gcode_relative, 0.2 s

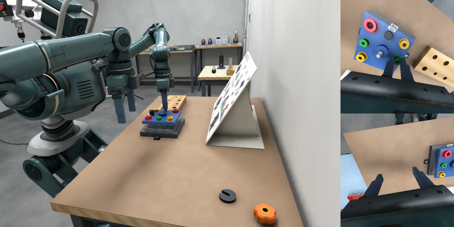R 358 -193 164, -1 0 -100, -10 99 0, 81. L 389 86 89, 0 0 -100, -26 97 0, 18. Base. Camera 658 -742 395, -27 89 -37, 96 26 -7

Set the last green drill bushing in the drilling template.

T2 G91 G1 X0.2 Y0.2 Z-0.7 A0.0 B0.3 C0.0 S28.4
